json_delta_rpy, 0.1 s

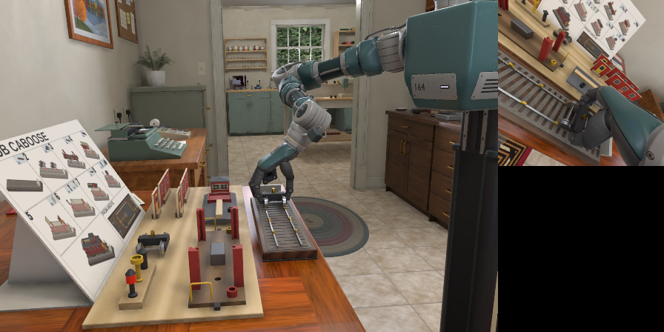R 438 -155 56, -1 -1 -100, 98 -22 -1, 54, tips 15 13 124, 24 82 125, 6 82 125, -10 43 56, -22 42 51. Base. Camera 764 716 358, -28 -93 -23, -96 29 -3

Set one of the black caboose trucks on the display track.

{"arm": {"position": {"x": 0.0, "y": -0.1, "z": -0.6}, "grip": 0.41}}
